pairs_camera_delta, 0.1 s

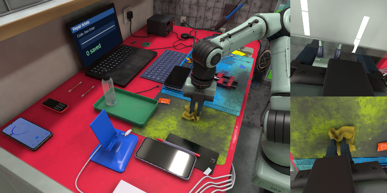R 178 51 721, 1 77 64, -95 -19 25, 13. L 349 331 257, 2 77 64, -88 -29 37, 94. Camera 522, -2 -77 -64

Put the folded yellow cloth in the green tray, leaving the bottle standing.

R: position x=+0 y=+2 z=+1 rotation rx=+0.2 ry=+0.4 rz=-0.4 grip=-3 | L: position x=+0 y=+0 z=+0
